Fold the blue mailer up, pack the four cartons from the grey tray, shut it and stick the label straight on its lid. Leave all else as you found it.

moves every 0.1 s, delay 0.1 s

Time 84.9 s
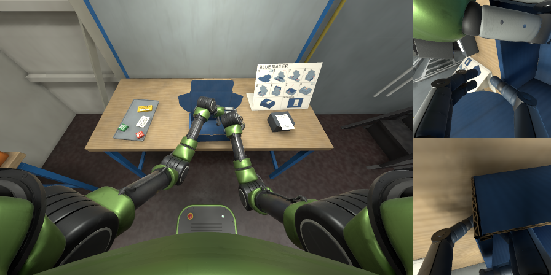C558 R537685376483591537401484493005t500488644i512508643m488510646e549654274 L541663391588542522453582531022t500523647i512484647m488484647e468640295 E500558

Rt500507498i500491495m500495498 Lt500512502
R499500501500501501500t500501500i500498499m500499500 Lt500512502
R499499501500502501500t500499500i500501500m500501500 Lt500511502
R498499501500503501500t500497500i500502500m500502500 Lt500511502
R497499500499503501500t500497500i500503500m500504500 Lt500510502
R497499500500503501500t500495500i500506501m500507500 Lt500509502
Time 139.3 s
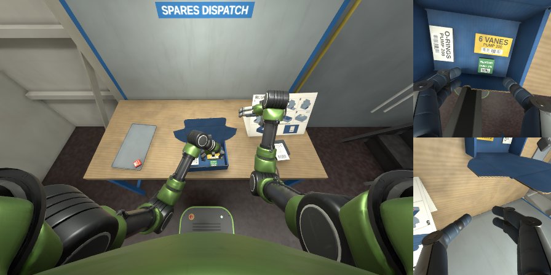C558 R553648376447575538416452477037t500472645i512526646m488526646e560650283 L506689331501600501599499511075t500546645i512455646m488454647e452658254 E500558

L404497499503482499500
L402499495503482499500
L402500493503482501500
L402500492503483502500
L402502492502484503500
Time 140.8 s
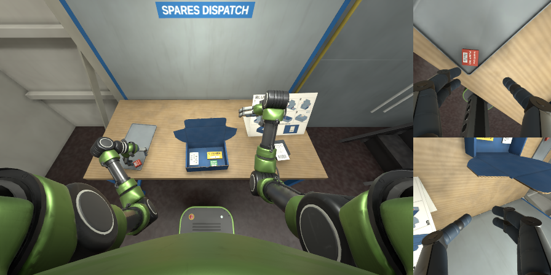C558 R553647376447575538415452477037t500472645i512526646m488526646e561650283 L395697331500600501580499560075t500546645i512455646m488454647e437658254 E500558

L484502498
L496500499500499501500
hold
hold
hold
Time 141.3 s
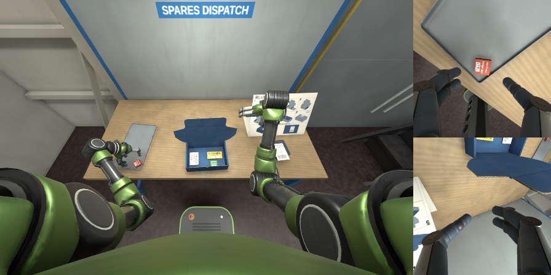C558 R553647376447575538415452477037t500472645i512526646m488526646e561650283 L388698330500600500578500562075t500546645i512455646m488454647e432657257 E500558

L498515501500501500500t500495500i500504500m500504500
L496530502500503500500i500505500m500505500
L496541502t500495500i500505500m500505500
L497541501t500495500i500505500m500505500
L499533500t500495500i500505500m500505500
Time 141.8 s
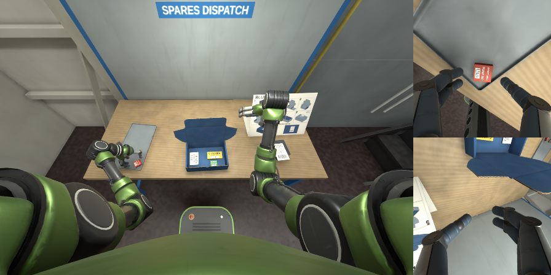C558 R553647376447575538415452477037t500472645i512526646m488526646e561650283 L387707331500600500580500560066t500541645i512459646m488458647e432656258 E500558

L500523499t500495500i500505500m500505500
Lt500495500i500505500m500505500
Lt500495500i500505500m500505500
Lt500495500i500505500m500505500
Lt500495500i500505500m500505500
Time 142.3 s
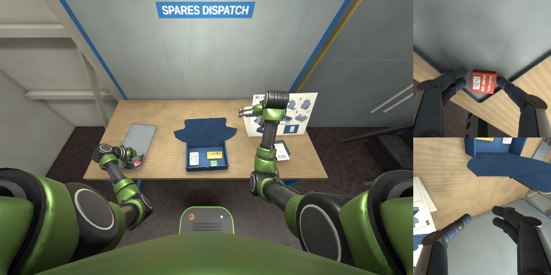C558 R553647376447575538415452477037t500472645i512526646m488526646e561650283 L386714331500600500580500560052t500534645i512466646m488465647e432656258 E500558

Lt500495500i500505500m500505500
Lt500495500i500505500m500505500
Lt500495500i500505500m500505500
Lt500495500i500505500m500505500
Lt500501500i500499500m500505500
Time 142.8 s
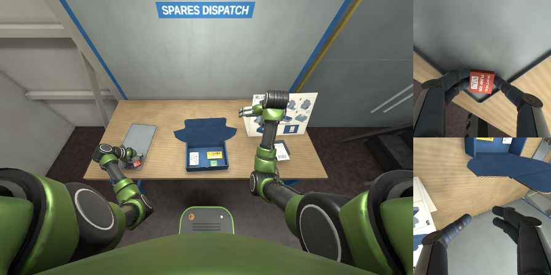C558 R553647376447575538415452477037t500472645i512526646m488526646e561650283 L387714331500600500580500560040t500528646i512472647m488471647e432656258 E500558

Lt500496499i500503499m500503499
Lt500488497i500509498m500508498
Lt500479493i500516496m500514496
L500500499t500478492i500517495m500516495
L500498499t500478492i500518495m500517495
L500490499t500479493
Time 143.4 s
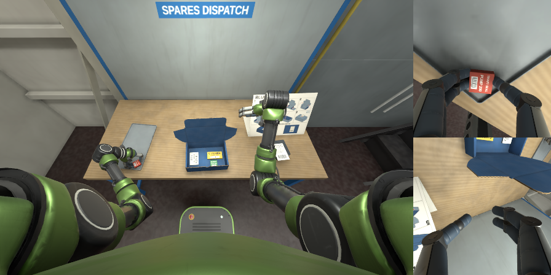C558 R553647376447575538415452477037t500472645i512526646m488526646e561650283 L387714331500600500580500560036t500526645i512472646m488472646e432656258 E500558

L500479499t500480493
L500460499
L500448499
L501455499
L501472499
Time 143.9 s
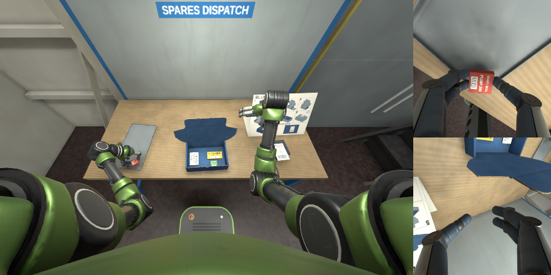C558 R553647376447575538415452477037t500472645i512526646m488526646e561650283 L387705331500600500580500560036t500526645i512472646m488472646e432656258 E500558

hold
hold
hold
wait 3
R502500499
hold
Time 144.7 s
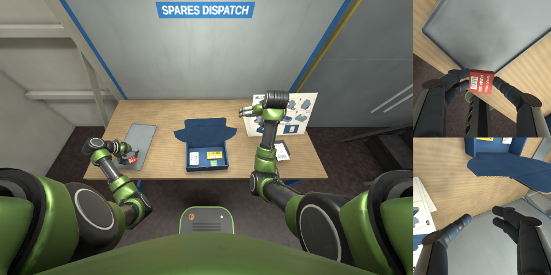C558 R553647376447575538415452477037t500472645i512526646m488526646e561650283 L387698331500600500580500560036t500525645i512472646m488472646e431656258 E500558

hold
hold
R501499498
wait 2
L495508498505516515500
L491517497509532529500
L492519498512548540500
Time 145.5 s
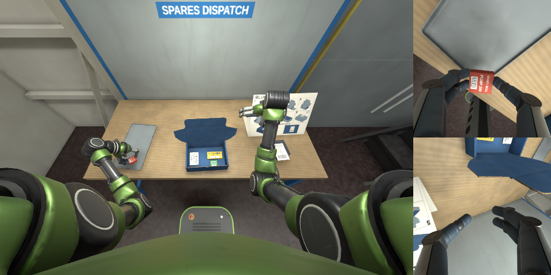C558 R553648376447575538415452477037t500472645i512526646m488526646e561650283 L386698331498600501581501558036t500525645i512472646m488472646e431656258 E500558

L498513500511556542500
L508502503509561540500
L518494505506564538500
L530487507503566534500
L541482507501567531500
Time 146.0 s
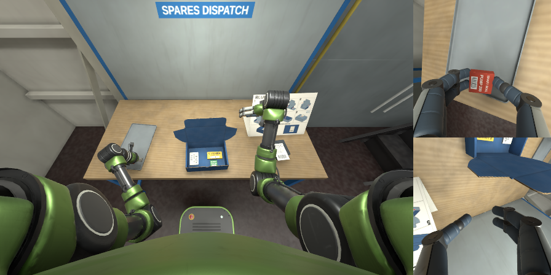C558 R553648376447575538415452477037t500472645i512526646m488526646e561650283 L385702333458585533589546495036t500525645i512472646m488472646e443659246 E500558

L552478507499568528500
L561476504497569526500
L569474501495570523500
L575473497494570521500
L579472492494571519500
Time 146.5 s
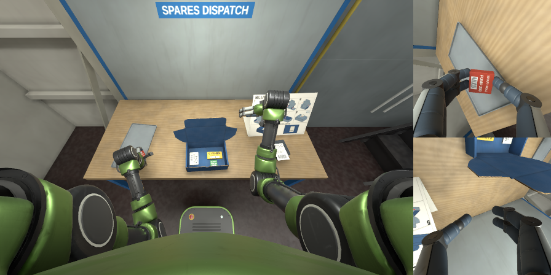C558 R553648376447575538415452477037t500472645i512526646m488526646e561650283 L405694336476571566528570435036t500525645i512472646m488472646e450658234 E500558

L582473488493571518500
L583474485493572517500
L583476483494572516500
L581479483494572515500
L579483484495573515500
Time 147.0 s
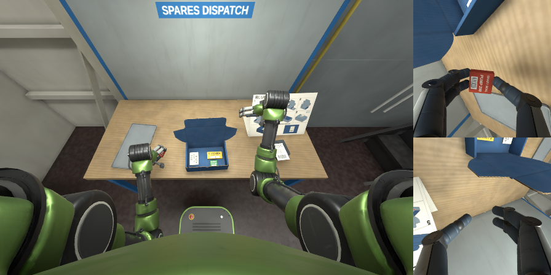C558 R553648376447575538415452477037t500472645i512526646m488526646e561650283 L438684333522577560445561442036t500525645i512472646m488472646e448658229 E500558

L577487488496573516500
L575492492498572517500
L573498499499572518500
L573502505501571519500
L573507514503571521500
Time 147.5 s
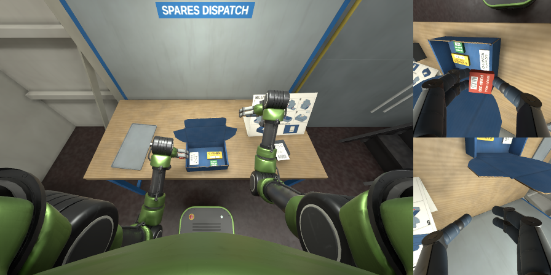C558 R553648376447575538415452477037t500472645i512526646m488526646e561650283 L469679328543588520410541517036t500525645i512472646m488472646e445659237 E500558

L575510520506570522500
L579513527509569524500
L581516532511566524500
L573525533512557522500
L559537531511545517500
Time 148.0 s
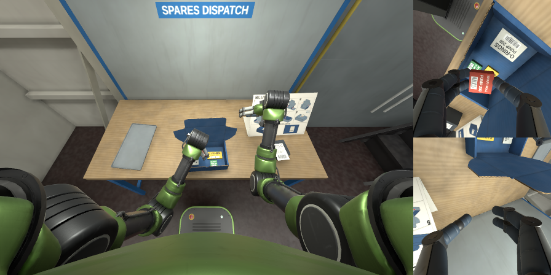C558 R553648376447575538415452477037t500472645i512526646m488526646e561650283 L498684336518598494455514588036t500525645i512472646m488472646e454658254 E500558

L537552523508528511500
L519562516
L506560508502505501500
L500550504
L498533501
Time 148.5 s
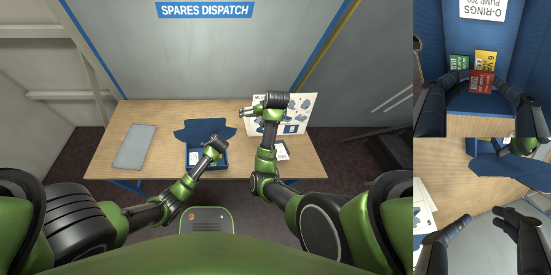C558 R553648376447575538415452477037t500472645i512526646m488526646e560650283 L513703345499600499493501600036t500525645i512472646m488472646e461656260 E500558

hold
hold
hold
hold
hold
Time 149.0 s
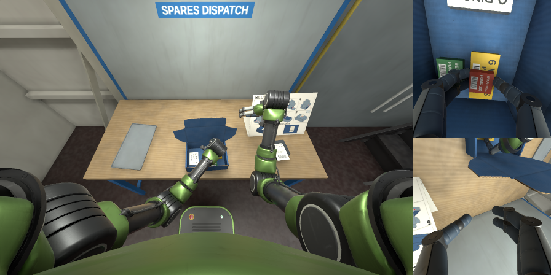C558 R553648376447575538415452477037t500472645i512526646m488526646e561650283 L513711345500600500493500600036t500525645i512472646m488472646e460656260 E500558

hold
hold
R498499499
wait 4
R513508485506483494500t500505500i500496500m500496500 Lt500490498i500510498m500509498
R526518472513467488500 Lt500499500i500501500m500501500
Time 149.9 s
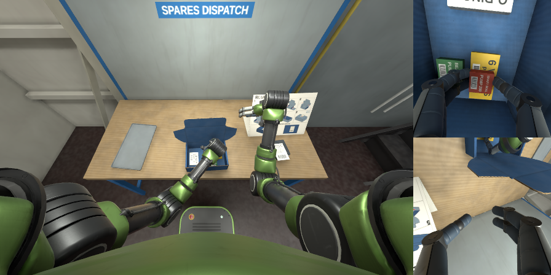C558 R553648376447575538415452477037t500472645i512526646m488526646e560650283 L513711345500600500493500600036t500525645i512472646m488472646e460656260 E500558

R530529464521453484500t500505500m500496500 Lt500501500i500499500m500498500
R521535466526447485500t500503499i500499500 L500495498t500502500i500497500m500497500
R500538478532447490500t500507498i500495499m500495499 L500472497t500503500i500496500m500496500
R480538490534450495500t500502499i500499500m500499500 L498447494t500509500i500492500m500493500
R464534499527462499500t500505499i500497499m500497499 L490430489501499499500t500509500
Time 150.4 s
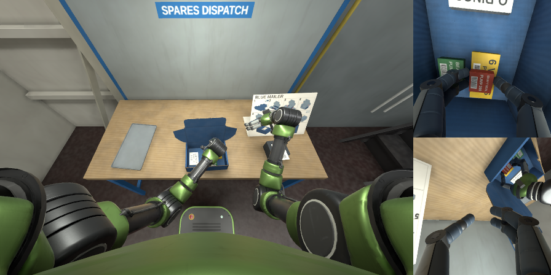C558 R560658366441576525439478424026t500479645i512522646m488521646e563656267 L513709345500600500493500600042t500528645i512469647m488469647e460656260 E500558

R456529502518476500500t500497501i500501501m500501501 L477428484501497498500i500496500m500496500
R454524501509487501500 L453441482501493496500
R455521500504493501500 L430455483501489494500
R468515499t500498501 L413467484501486491500
R481508499 L406471484500484489500
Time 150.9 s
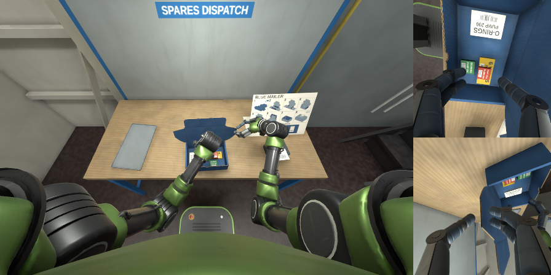C558 R545670365432571520471499404025t500479645i512521646m488521647e559658257 L502685341504600502487499599056t500537645i512464647m488464647e455658255 E500558

L403473484500482485500
L404473487500482481500
L407475497503482476500
L412476509506483471500
L423478530512487468500
